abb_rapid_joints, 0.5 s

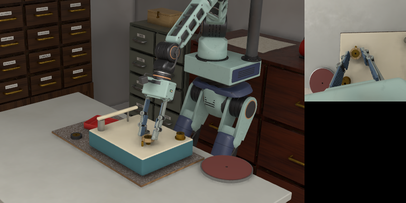R joints -44 50 -29 86 -143 -29 -16, 656 266 123, 39 11 -91, 25 -97 -1, 42. Torso joints 386. Base. Camera 1704 1394 828, -64 -68 -36, -73 68 2
MoveAbsJ [-43.7,49.8,-29.5,85.6,-142.7,-28.8,-15.9], vmax, fine, tool0;
g_MoveTo 42.2;
Set_torso [385.5];
Set_base [0.0,0.0,0.0];

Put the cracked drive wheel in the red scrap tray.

MoveAbsJ [-47.2,45.6,-36.7,87.4,-141.1,-33.8,-15.9], vmax, fine, tool0;
g_MoveTo 27.9;
Set_base [0.0,-0.1,0.0];
